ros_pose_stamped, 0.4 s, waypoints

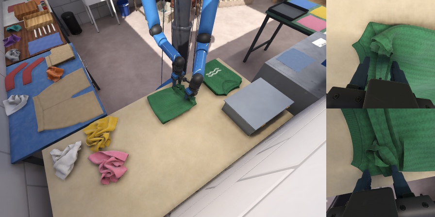R 352 84 851, 5 -5 -100, 76 -64 7, 46. L 457 205 851, -5 -18 -98, 77 -63 8, 46. Base. Camera 1145 269 1792, -48 -20 -85, -30 95 -6
right_pose: {position: {x: 0.3516, y: 0.0840, z: 0.8508}, orientation: {x: 0.906, y: 0.422, z: 0.015, w: 0.033}}
right_gripper: {position: 0.0457}
left_pose: {position: {x: 0.4568, y: 0.2053, z: 0.8510}, orientation: {x: 0.901, y: 0.424, z: -0.062, w: 0.072}}
left_gripper: {position: 0.0461}
base: {forward: 0.0000, left: 0.0000, turn_left: 0.000}

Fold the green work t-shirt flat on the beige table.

right_pose: {position: {x: 0.3683, y: 0.0716, z: 0.8478}, orientation: {x: 0.900, y: 0.422, z: -0.023, w: -0.108}}
left_pose: {position: {x: 0.4675, y: 0.1968, z: 0.8501}, orientation: {x: 0.900, y: 0.403, z: -0.159, w: -0.042}}
base: {forward: -0.0001, left: 0.0001, turn_left: 0.000}
